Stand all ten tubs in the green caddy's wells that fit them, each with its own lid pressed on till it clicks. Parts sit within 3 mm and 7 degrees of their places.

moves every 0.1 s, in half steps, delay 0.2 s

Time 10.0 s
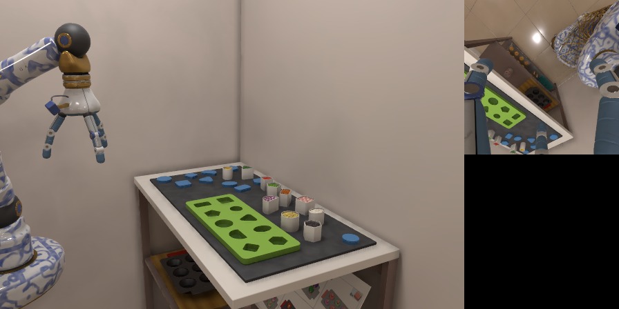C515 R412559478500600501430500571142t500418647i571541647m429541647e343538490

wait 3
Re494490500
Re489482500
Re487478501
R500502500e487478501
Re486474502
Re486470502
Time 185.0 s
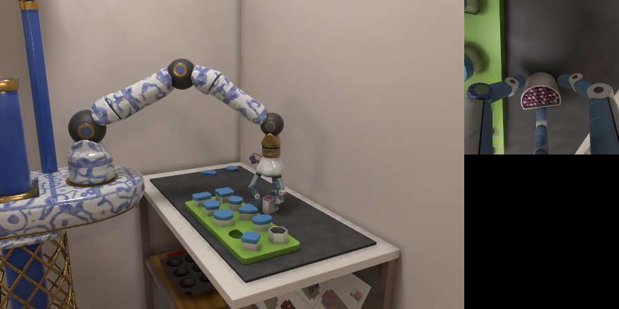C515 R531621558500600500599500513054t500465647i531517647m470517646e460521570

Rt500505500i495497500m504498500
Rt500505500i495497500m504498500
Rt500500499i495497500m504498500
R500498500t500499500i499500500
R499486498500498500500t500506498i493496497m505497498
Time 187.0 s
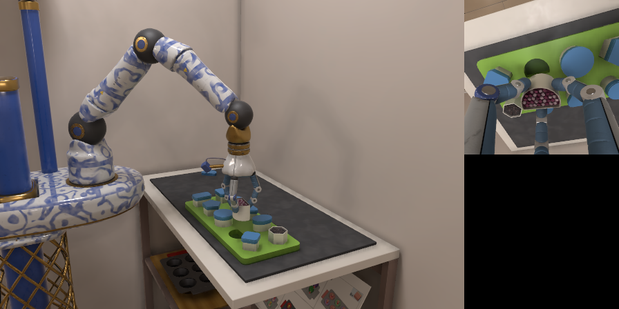C515 R503605506500600500523500597037t500474646i522513646m476514646e442499538

hold
hold
R498512501498498501500
R496526502497496499500
R496536502497496497500e513510505
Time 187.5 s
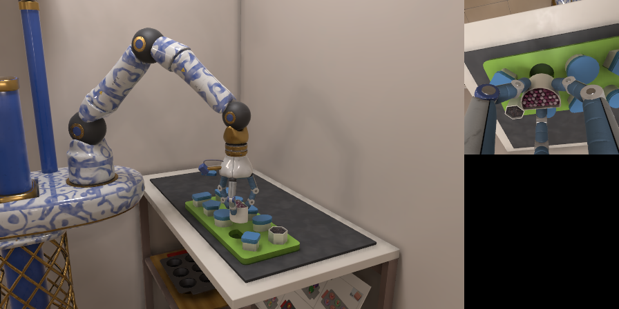C515 R502606505500600499521501598037t500474646i522513646m476514646e442499538

R498540501497496499500
R498536501497498499500
R499528498
R500518500
R500514500
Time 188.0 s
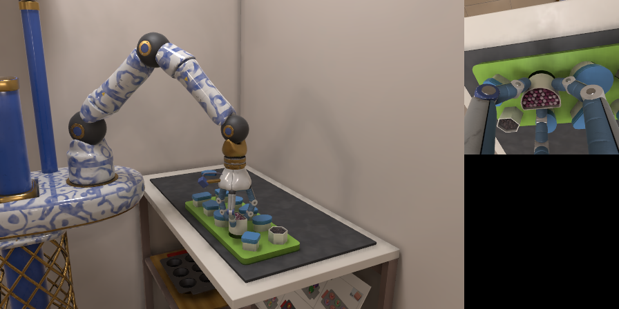C515 R502615505501600497519503598037t500474646i522513646m476514646e445502538

R500514500
R498514501
R498514501
R500512500i484492493m517491493
R500508500
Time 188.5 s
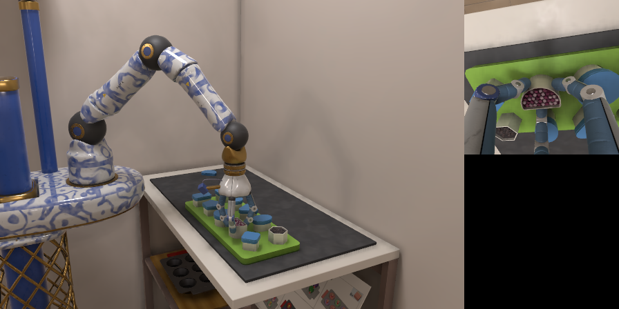C515 R502619505501600497519503598037t500474646i522513646m476514646e447504537

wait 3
R500500500t500507498i492496497m509496497
R500498500t500500501i499500500m501500500
Rt500499500i501500500m499500500
R500496500t500499500i501501500m499501500
R500484500t500498499i501501499m499501499
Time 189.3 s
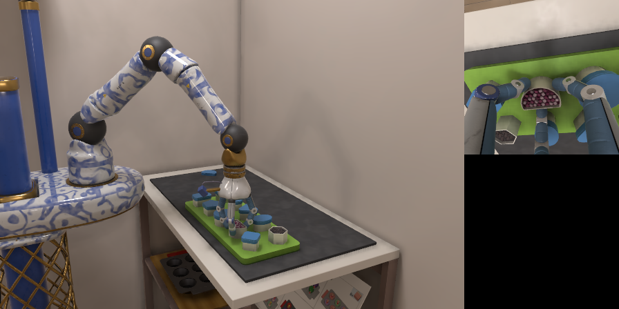C515 R502620505501600497519503598040t500472647i523514647m475515647e447505537

R501472502t500497500i502501500m498501500
R498460512500504500500t500493500i507504500m494503500
R495458526501510502500i507504500
R490472554501520502500t500495500
R486488581500530500500t500498500
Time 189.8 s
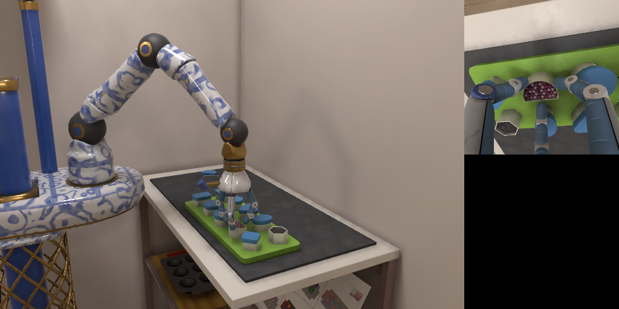C515 R501614507501600497521503598050t500467647i527516647m471517646e444500540

R482496604500538500500
R480498614500542500500
R478500621503544501500
R478500621503546501500
R479500623503546501500
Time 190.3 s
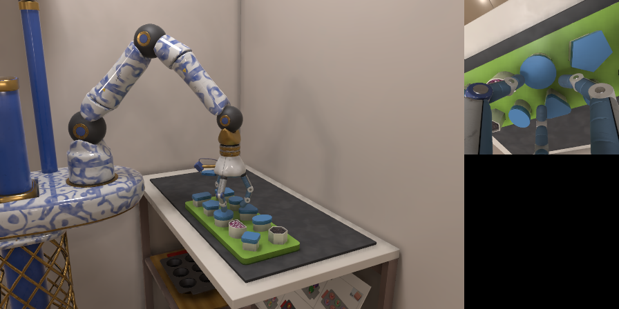C515 R496611534500600497554502584057t500464647i531518646m468518646e439494555

R478500621501546502500
R480498620500544500500e479496569
R478498621502544499500e476498568
R478500621502546499500
R478500621503546501500
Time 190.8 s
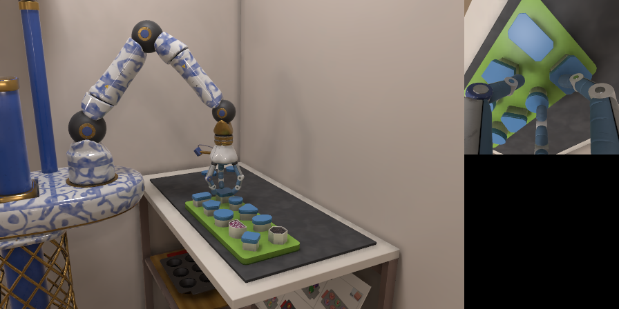C515 R491611564499600498581502558057t500464647i531518646m468518646e433492573

R478500621502546499500
R478500621502546499500
R477500624502544499500
R478500621502544499500
R478500621502546499500
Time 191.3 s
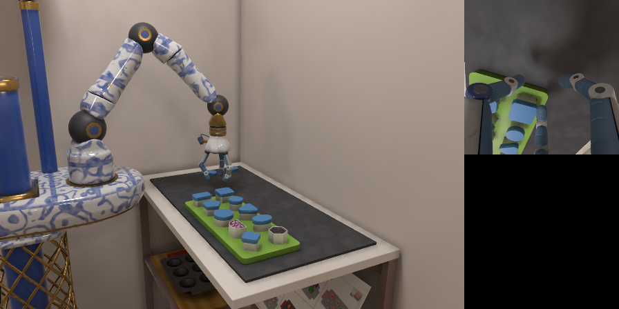C515 R485611599499600499599501516057t500464647i531518646m468518646e426494589

R477500619502546499500
R478498621502546499500
R480500620502544499500
R479500619502544499500
R480500614499542498500
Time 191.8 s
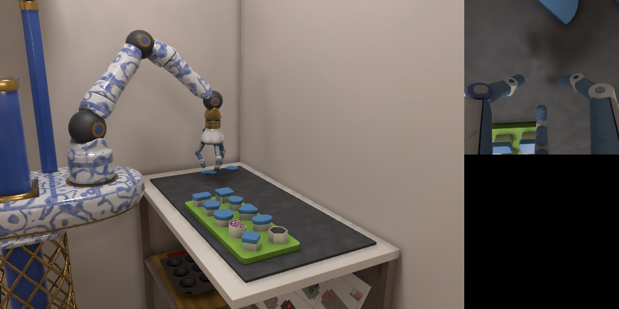C515 R479611629499600500598501478057t500464647i531518646m468518646e419501605

R481502596499536498500e477540550
R486506573502528499500e484534539
R493510542504516498500
R499514518502506499500
R500510504
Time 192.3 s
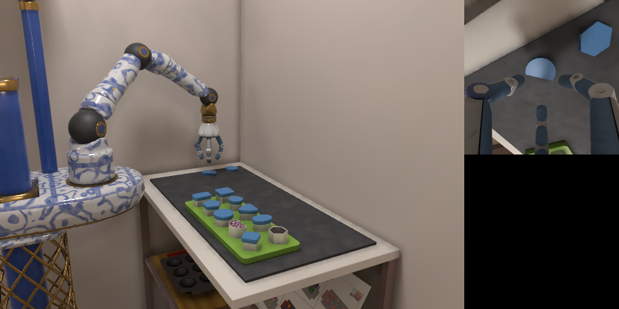C515 R475612654500600500585500448057t500464647i531518646m468518646e415510617

hold
hold
hold
R500500500
R500506500500502500500
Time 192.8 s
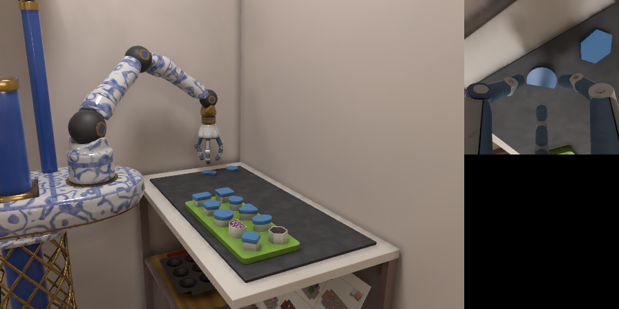C515 R475614655500600500585500448057t500464647i531518646m468518646e415511617

R502520499
R501532497500502500500
R501540497500504500500
R501542497
R502540499
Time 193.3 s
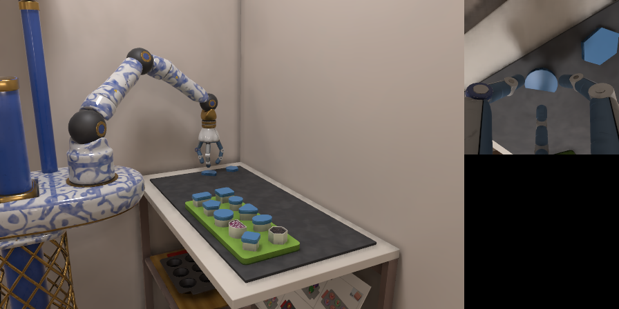C515 R475621655500600500584500445057t500464647i531518646m468518646e416514619

R500534500
R500524500
R499514498
hold
hold
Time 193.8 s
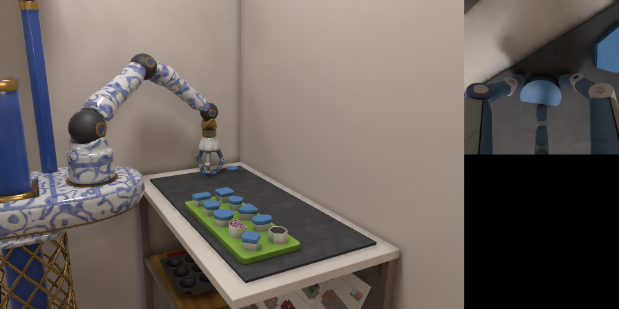C515 R475627654500600500584500445057t500464647i531518646m468518646e418518621

hold
R500502500t500505500i496498500m504498500
R500502500500500500500
Rt500505500m504498500
Rt500506499i496498500m504498500
Ri496498500m504498500
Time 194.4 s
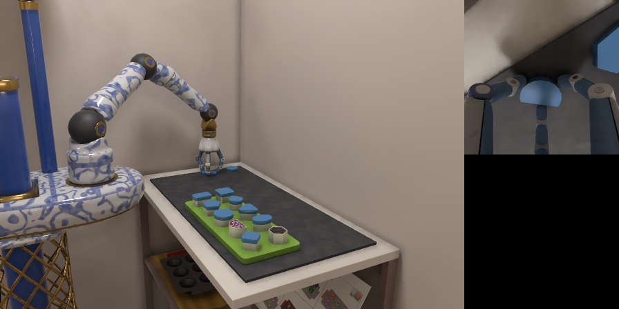C515 R475627655500600500584500445051t500467647i529517646m472517646e418518621

Rt500506499i497498500m504498500
Rt500502499m503498499
Rt500509497i488494496m512494496
Rt500515494i480489491m520489491
Rt500517494i477488490m521488490
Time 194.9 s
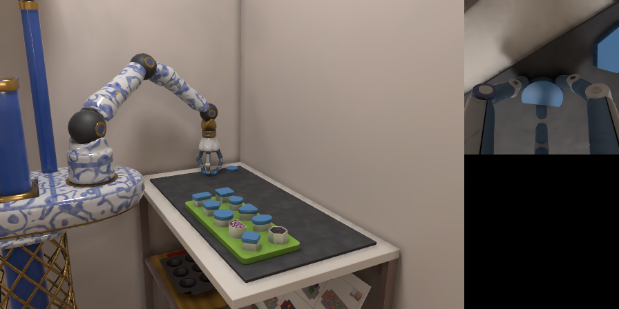C515 R475627655500600500584500445045t500470646i528515646m474515646e418518621

R498494496500498500500
R501480491500496500500i478490491
R506456472500488500500m521488490
R510430446500478500500
R515414420500466500500
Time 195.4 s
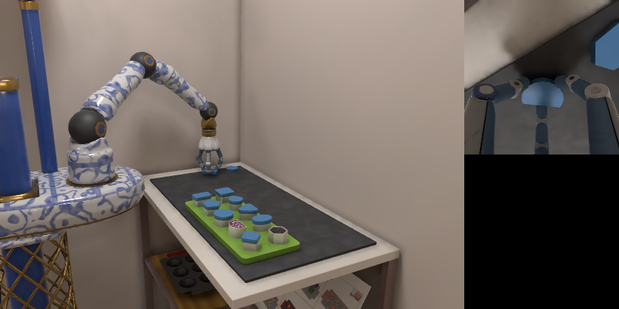C515 R476623652500600500586500449043t500472646i526514646m475515646e418514618

R519410397498456501500
R522422383498450501500
R521446377498448501500
R521470377498446501500
R522488379498446501500
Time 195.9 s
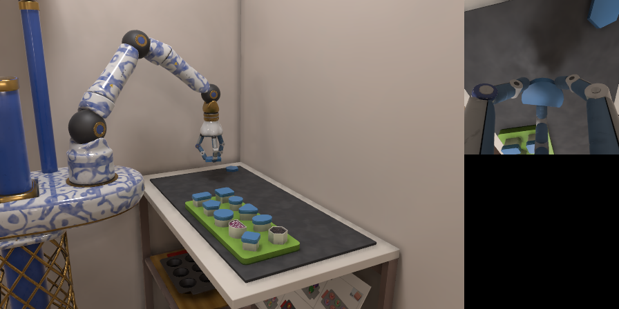C515 R481603622501600501600499491043t500472646i526515646m475515646e418495599

R524496378498448501500e519480447
R524500378498448501500
R522500379498448501500i478491491
R521500377498448501500
R522498379498446501500
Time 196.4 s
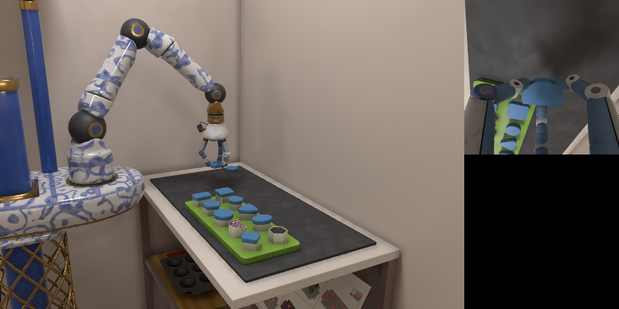C515 R487602590501600501592499538042t500472646i526515646m475515646e423489582

R520500380498446501500
R521500381498448501500
R522500379500448500500
R522500379500448500500
R522500379499448498500
